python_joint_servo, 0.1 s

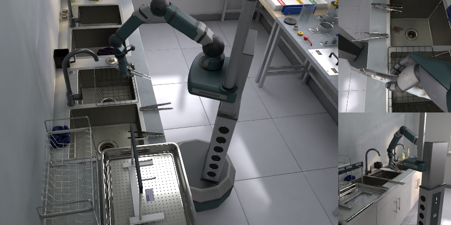R joints 0 54 88 54 -74, 519 -29 128, -37 -58 -72, 5 77 -64, 26, tips 15 26 125, 24 66 125, 6 67 125. Torso joints 772. Base. Camera -24 1459 1376, 14 -69 -71, -96 -26 7
arm.servo_j([0.001, 0.946, 1.530, 0.938, -1.294])
arm.gripper.move(0.026)
arm.move_thumb(0.015, 0.026, 0.125)
arm.move_index(0.024, 0.066, 0.125)
arm.move_middle(0.006, 0.067, 0.125)
torso.move(0.772)
base.move(0.000, 0.000, 0.000)

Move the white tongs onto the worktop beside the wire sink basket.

arm.servo_j([-0.002, 1.007, 1.481, 1.058, -1.519])
arm.gripper.move(0.011)
arm.move_thumb(0.015, 0.029, 0.124)
arm.move_index(0.023, 0.065, 0.125)
arm.move_middle(0.007, 0.065, 0.125)
